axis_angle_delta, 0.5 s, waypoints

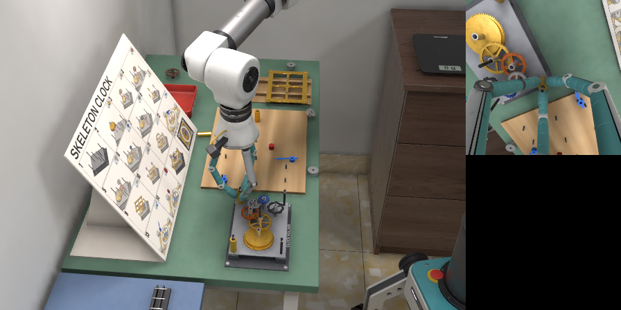R 632 5 52, -2 0 -100, 33 -94 -1, 8, tips 0 -11 199, 9 5 200, -9 5 199. Base. Camera 770 931 946, -10 -76 -65, -99 15 -2

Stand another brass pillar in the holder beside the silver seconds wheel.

position: 0.1 0.0 0.5; gripper: 1.4; thumb: 0.0 -0.4 0.0; index: 0.2 0.1 0.0; middle: -0.3 0.2 0.0
base: 0.0 0.0 0.0
